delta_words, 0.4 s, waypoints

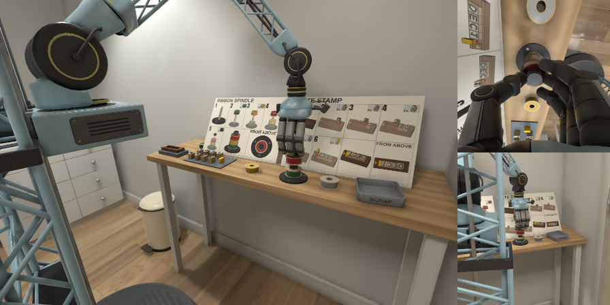R 213 235 733, -2 100 -2, -53 -3 -85, 27, tips 0 -24 176, 30 17 176, 0 26 179, -30 17 176. Base. Camera 347, -2 31 95, 100 6 0

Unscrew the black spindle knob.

R left 2 up 1 near 1 ccw 47 close 15t500510497i500500500m500490497r500500500 B500500500
